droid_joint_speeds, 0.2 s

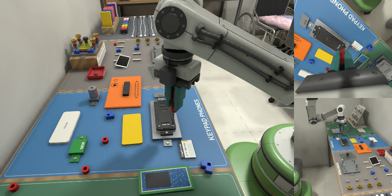R joints -103 42 95 128 -47 -115 -66, 596 116 915, 0 0 -100, -75 66 0, 15. Torso joints 502. Base. Camera 660 476 1208, 1 -79 -61, -100 1 -4

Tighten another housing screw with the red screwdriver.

[-0.04, -0.04, 0.00, 0.01, 0.02, 0.00, -2.15, 1.00, 0.002, 0.000, 0.000, 0.00]
